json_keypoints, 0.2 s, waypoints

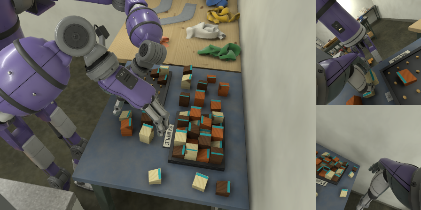R 562 -165 308, 0 0 -100, 100 0 0, 96, tips 15 -12 123, 21 106 124, 4 106 125, -13 107 122. L 382 111 93, 0 0 -100, 98 20 0, 33, tips 15 -23 124, 24 -71 126, 6 -71 125, -10 -42 57. Base. Camera 732 -508 730, -24 66 -71, 94 34 -1
{"right": {"points": [562.3, -165.5, 427.8, 504.4, -165.5, 307.8, 620.4, -165.5, 307.8], "thumb": [14.9, -12.0, 123.1], "index": [21.1, 105.6, 124.2], "middle": [3.9, 106.3, 125.3], "ring": [-12.6, 106.7, 121.6]}, "left": {"points": [381.7, 110.9, 212.6, 407.9, 116.0, 92.7, 356.0, 105.6, 92.6], "thumb": [15.0, -23.0, 124.1], "index": [23.8, -70.8, 125.5], "middle": [6.0, -71.0, 125.1], "ring": [-10.1, -41.7, 57.2]}, "base": [0.0, 0.0, 0.000]}

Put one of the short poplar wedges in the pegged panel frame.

{"right": {"points": [562.3, -165.7, 428.6, 504.4, -165.7, 308.5, 620.4, -165.6, 308.7]}, "left": {"points": [414.4, 225.6, 212.2, 432.7, 229.5, 92.2, 396.1, 220.7, 92.3], "thumb": [16.9, -46.7, 117.1], "index": [22.7, -58.6, 122.0], "middle": [6.0, -59.8, 121.1], "ring": [-10.0, -42.1, 56.4]}}
